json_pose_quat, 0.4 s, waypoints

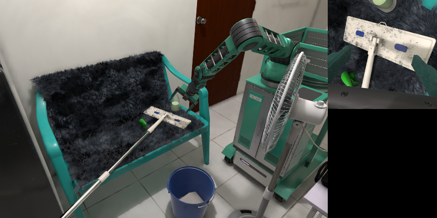R 678 -447 580, 5 -55 -83, -42 75 -52, 126. Camera 1495 494 1331, -50 -68 -53, -81 59 0
{"arm": {"position": [0.678, -0.447, 0.580], "rotation": [0.039, 0.211, -0.934, 0.287], "gripper": 0.126}}

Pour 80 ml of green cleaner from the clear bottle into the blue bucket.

{"arm": {"position": [0.659, -0.452, 0.563], "rotation": [0.006, 0.046, -0.935, 0.352]}}
